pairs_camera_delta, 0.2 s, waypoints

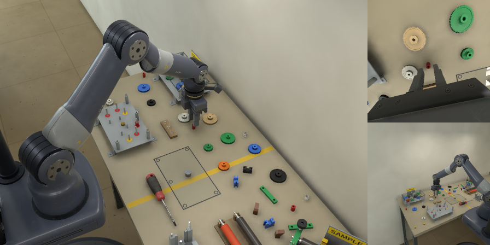R 36 -9 1506, 0 72 69, 45 62 -65, 26. Base. Camera 1907, -1 -72 -70

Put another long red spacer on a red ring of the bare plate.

position x=-1 y=+15 z=+16 rotation rx=+0.3 ry=-0.8 rz=-0.3 | base forward=+0 left=+0 turn_left=+0.0
